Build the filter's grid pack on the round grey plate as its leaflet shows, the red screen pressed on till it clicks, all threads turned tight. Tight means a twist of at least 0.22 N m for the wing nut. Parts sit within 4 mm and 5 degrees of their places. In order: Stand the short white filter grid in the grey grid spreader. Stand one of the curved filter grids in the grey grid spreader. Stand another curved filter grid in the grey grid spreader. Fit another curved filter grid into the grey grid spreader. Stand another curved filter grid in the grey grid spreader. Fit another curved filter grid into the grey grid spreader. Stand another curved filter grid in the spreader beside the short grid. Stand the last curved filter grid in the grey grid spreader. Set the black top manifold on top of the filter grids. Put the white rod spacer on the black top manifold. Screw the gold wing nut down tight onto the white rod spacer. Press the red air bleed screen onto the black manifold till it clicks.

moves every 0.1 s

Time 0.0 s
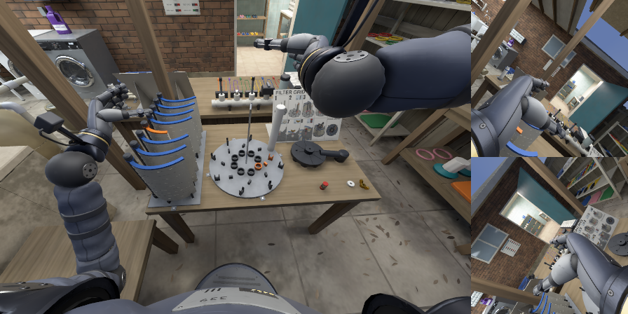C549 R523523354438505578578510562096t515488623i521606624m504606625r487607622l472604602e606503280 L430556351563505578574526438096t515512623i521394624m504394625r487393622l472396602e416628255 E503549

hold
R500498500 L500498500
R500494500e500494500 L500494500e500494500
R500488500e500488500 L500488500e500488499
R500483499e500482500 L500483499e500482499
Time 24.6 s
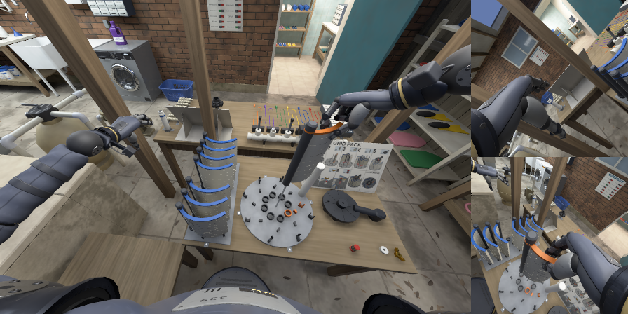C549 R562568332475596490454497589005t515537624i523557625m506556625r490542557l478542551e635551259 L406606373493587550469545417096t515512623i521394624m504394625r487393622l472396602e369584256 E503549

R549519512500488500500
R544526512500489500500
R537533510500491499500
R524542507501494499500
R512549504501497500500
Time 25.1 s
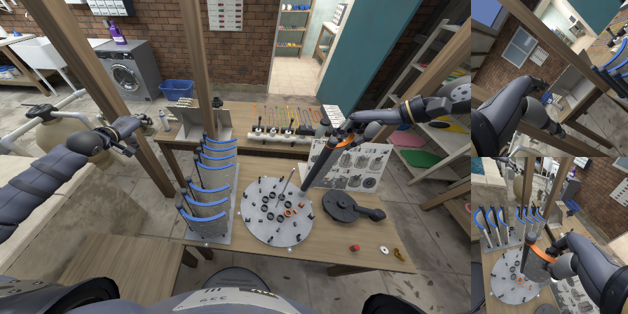C549 R583587337477596485439497579005t515537624i523557625m506556625r490542557l478542551e636555253 L406606373493587550469545417096t515512623i521394624m504394625r487393622l472396602e369584256 E503549

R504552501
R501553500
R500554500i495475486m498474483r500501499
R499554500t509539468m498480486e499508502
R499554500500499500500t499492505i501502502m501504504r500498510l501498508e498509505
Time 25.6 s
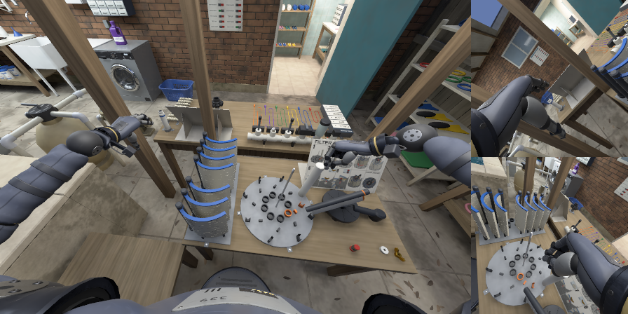C549 R584616338477596485438497579000t515555617i523551623m505539616r490543556l478541551e636560253 L406606373493587550469545417096t515512623i521394624m504394625r487393622l472396602e369584256 E503549

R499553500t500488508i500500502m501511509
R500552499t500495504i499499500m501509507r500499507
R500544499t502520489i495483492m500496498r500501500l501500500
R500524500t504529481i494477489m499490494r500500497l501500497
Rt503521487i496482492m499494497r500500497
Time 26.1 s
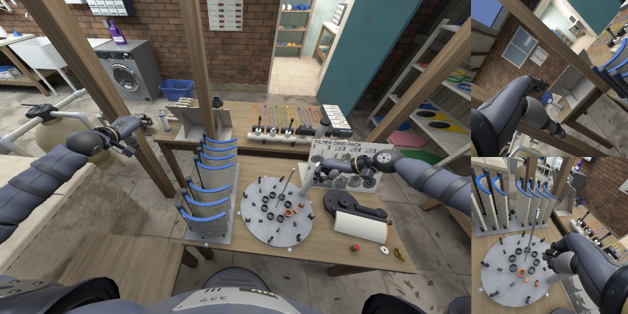C549 R584636337477596485437497578000t515555619i523554625m505541619r490541564l479540558e634566256 L406606373493587550469545417096t515512623i521394624m504394625r487393622l472396602e369584256 E503549

Rt502511493i498487495m500499500r500500497l500500497
Rt501502498i498494498m499503502r500500497
R500500500t499494502i498501501m500506503l500500498 B500500499
Rt499489504i500502502m500508505r500501497l500501498 B500500494
Rl500501498 B500500487
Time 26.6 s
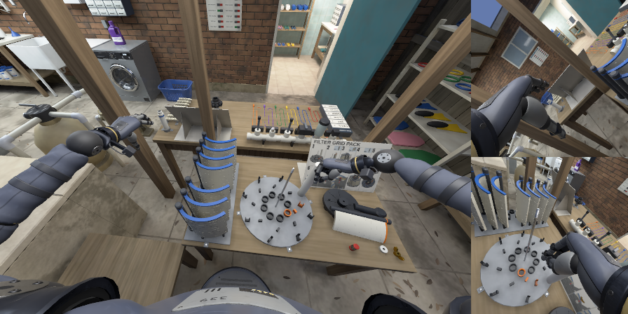C549 R584636338477596485438497578000t516553619i526553626m505541620r490541559l478540553e635567257 L406606373493587550469545417096t515512623i521394624m504394625r487393622l472396602e369584255 E503549

Rt498490503l500501499 B500500480
R501500499r500501500 L501499500 B500500474
Rt498491502i500499500r500500501l501500501 B500500467
Ri500501500m499508505 L501500500 B500500461
Rt497491502i500501500r500500501l500499502 B500500455
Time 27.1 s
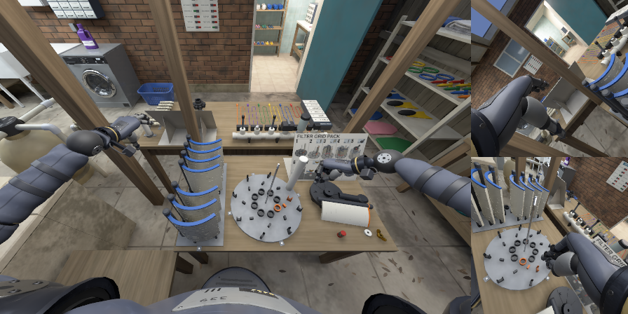C549 R584636337477596485438497578000t516551619i526552626m505540619r490541559l479541554e634566258 L406606373493587550469545417096t515512623i521394624m504394625r487393622l472396602e369584254 E503549

R501500500i501502500r500500501 L501500500 B500500450
Rl500500501 B500500445
R501500499t497492502m499510506 B500500440
L501499500 B500500435
Rt496492502m498510506 B500500431
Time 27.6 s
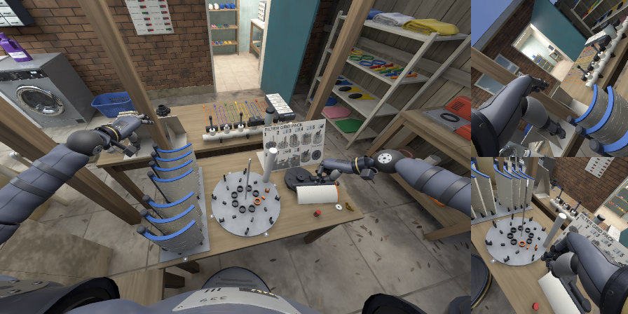C549 R584636337477596485438497578000t516550618i526551626m505539619r490541560l478540555e634566259 L406606373493587550469545417096t515512623i521394624m504394625r487393622l472396602e369584253 E503549

Rt496492502i502504501 L501500500 B500500427
B500500424
Rt496492502 B500500421
Ri502504501m498511507 B500500419
R501500499t495491502 B500500416
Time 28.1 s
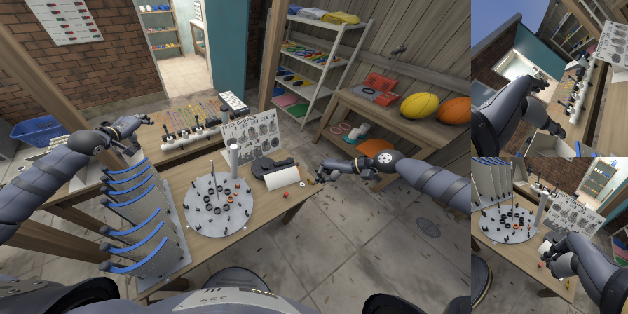C549 R584636337477596485438497578000t516550618i527552626m505539619r490541560l478540555e634566260 L407606373493587549469545417096t515512623i521394624m504394625r487393622l472396602e369584252 E503549

B500500415
B500500414
Rm498508504 B500500414
Ri500501500 B500500414
Rt497497501i499500500 B500500415
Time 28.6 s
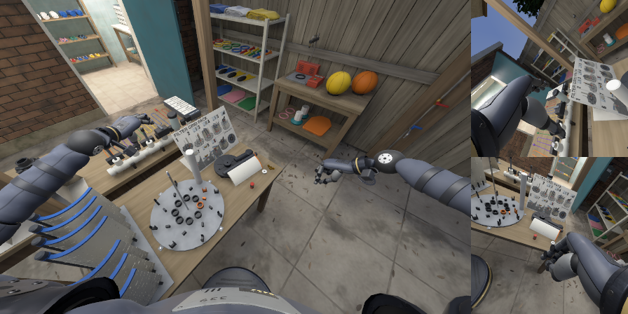C549 R584636337477596485438497578000t512542620i527552626m502550626r490541560l478540555e634566260 L406606373493587549469545417096t515512623i521394624m504394625r487393622l472396602e369584252 E503549

Rt499508497i497496499m500495498 B500500417
Rt503529483i495486492m499485490 B500500418
Rt507543466i492477485m498476482r500500499l500500499 B500500420
Rt504537472i494486490m496477483r500501497l501501498 B500500423
Rt503530479i498494497m492480487 B500500427
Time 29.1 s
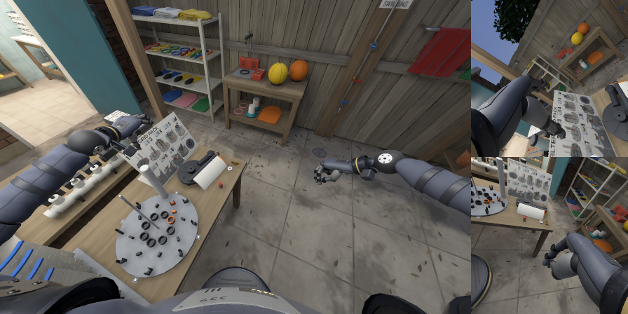C549 R584636337477596485438497578000t511549617i520541620m509552626r490542558l479541553e634566259 L406606373493587549469545417096t515512623i521394624m504394625r487393622l472396602e369584253 E503549

R499499500t503522485i501497499m492482489r500501497l500501498 B500500431
Rt503515491i504499501m494485492l500500498 B500500435
Rt503507495i505502502m493490495r499501498l500500498 B500500439
Rt500499499i503508504m493494498r499501498l500501498 B500500444
Rt500492502i503510504m494498500r500501498l500501498 B500500449
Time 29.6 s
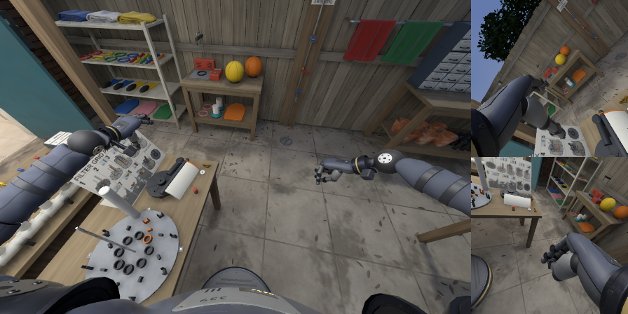C549 R584636337477596485438497578000t510547617i525546624m501552627r490543555l478542550e634566258 L406606373493587550469545417096t515512623i521394624m504394625r487393622l472396602e369584254 E503549

Ri501508503m501498500r500501500l500501500 L499500499 B500500455
R499500500t500495502i500503501r500499502l501499502 B500500461
Rt503519492i496490495m500489493r500498504l501498504 B500500467
Rt507539477i493479488m499479485 L499500500 B500500474
Rt509545465i492476484m500475480r500500501l500500501 B500500480
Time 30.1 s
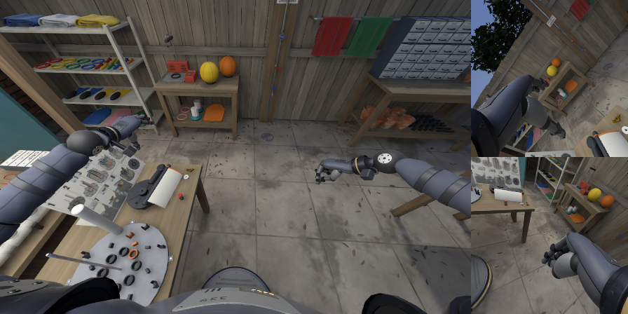C549 R584636337477596485438497578000t514557614i522544622m504546623r490542559l478540553e634566257 L406606373493587550469545417096t515512623i521394624m504394625r487393622l472396602e369584255 E503549

R499500501t505530478i496484490m499482487r500501497l500501498 L499500500 B500500487
Rt502520485i498488492m496486490r500501497 L498500499 B500500493
Rt500513491i499492495m496490494l500501498 B504500498
Rt499507496i501497497m498493495r500501498l500501498 B515500500
Rt497501500i503502501m496499499r500501498 B530500501
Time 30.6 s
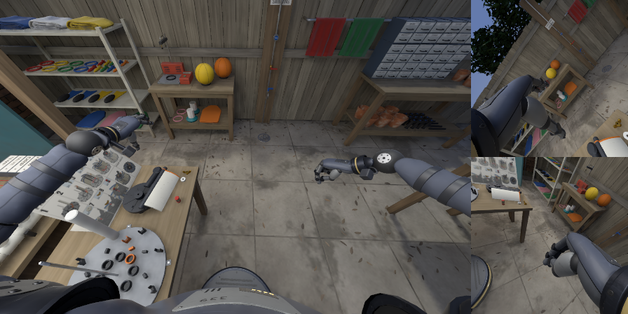C549 R584636338477596486438496578000t517557615i522542619m507545622r490543555l478542550e635567257 L406605373493586550469546417096t515512623i521394624m504394625r487393622l472396602e369584257 E503549

Rt496495503i505506504m496503501r500501498l500501498 B543500501
Rt493485507i503509504m496506502r499501498l500501498 B553500501
Rt496483507i502508503m500507503r499501500l500500501 L501503506 B559500500
Rr500499503l501498503 B560500500
Rt496488505r500498505l501498504 B557500500
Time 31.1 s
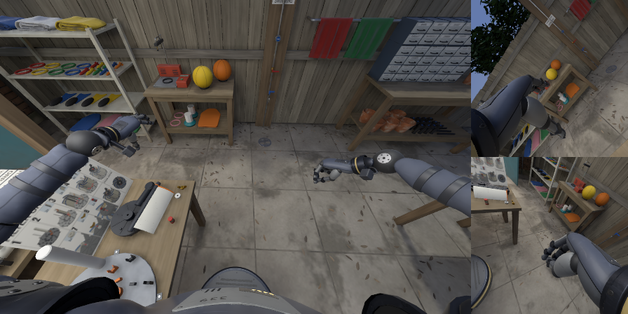C549 R584637337477596485438497578000t514549619i526553624m503551624r490543556l478542551e634566252 L406606372493587549469545416096t515512623i521394624m504394625r487393622l472396602e369584252 E503549

Rl501498504 B551500501
Rr500499503 B541500501
Rt500511496i498494498m500494497r500500502l501499502 B528500500
Rt504533481i494483492m499483489l501500501 B513500500
Rt507543468i493478488m499477484r500501499l500501499 B503500503
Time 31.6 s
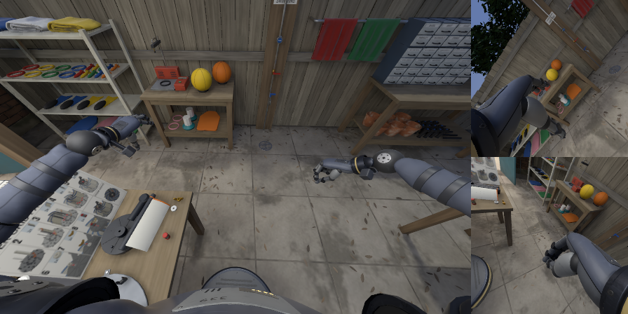C549 R584637337477596484438497578000t511549620i519548622m508554625r490542560l479540554e635566254 L406606372493587549469545416096t515512623i521394624m504394625r487393622l472396602e369584254 E503549

Rt505532478i498484492m496480487r500501497l500501498 B499500509
Rt505523485i502489495m492482489 B499500517
Rt503515490i503495498m493487492r500501498l500501498 B500500525
R498501504t503508495i506499500m493491495r500501498l500501498 L498503503 B500500533
Rt503499499i506503502m495495497r500501498l500501498 B500500540
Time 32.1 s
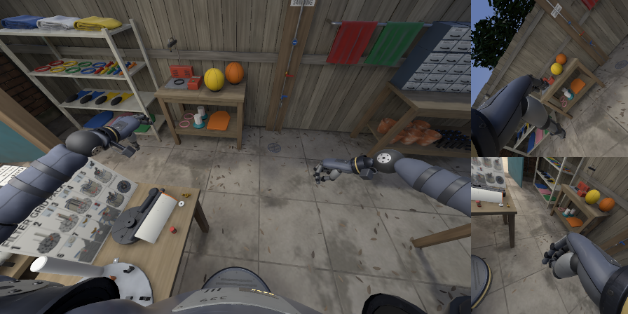C549 R583637337477596485438497578000t508550618i523543621m500555626r490543556l478542551e635566253 L405606372493587549469545416096t515512623i521394624m504394625r487393622l472396602e370584257 E503549

Rt503490503i503509504m503498500r500501498l500501498 B500500546
Rt502491503m503499500r500500499l500500499 L499498497 B500500552
Ri500504502r500499502l501499502 B500500558
Rt502514495i497493498m500491496r500498504l501498504 B500500564
R499501502t507536480i494482491m499480488 B500500569
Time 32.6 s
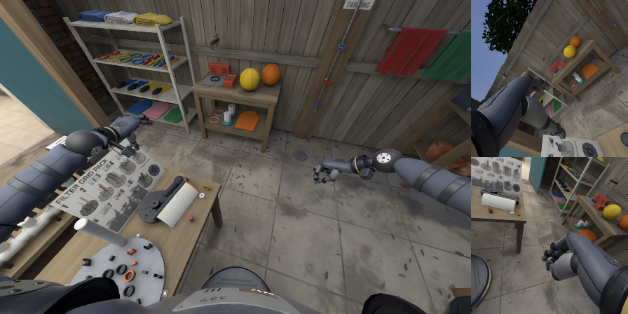C549 R583636338477596485438497578000t512547619i523548624m502551625r490542558l478541553e635567253 L405606372493587550469545417096t515512623i521394624m504394625r487393622l472396602e370583259 E503549

Rt510546463i492475484m499474480r500500501l501500501 L499500500 B500500573
Rt507538470i495481488m498477483r500501497l500501498 B500500577
Rt505532476i497486492m494480487r500501497 B500500579
Rt505525482i499491495m495483490l500501498 B500500582
Rt503518488i501494498m495488494r499501498l500501498 B500500583
